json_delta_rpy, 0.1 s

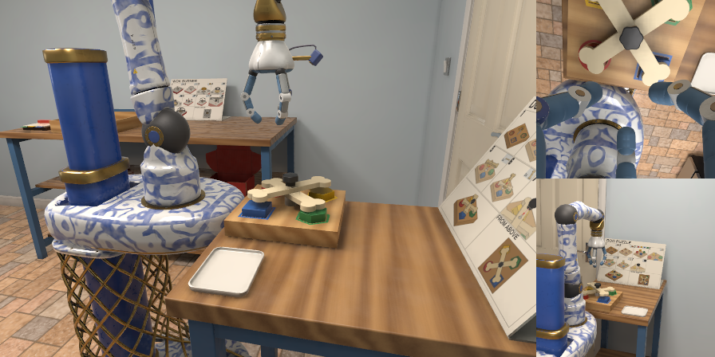R 332 -18 235, 0 0 -100, -32 -95 0, 46, tips 0 -31 147, 27 16 146, -26 16 147. Base. Camera 524 -727 336, -26 91 -31, 96 27 -2

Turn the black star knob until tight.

{"done": true}
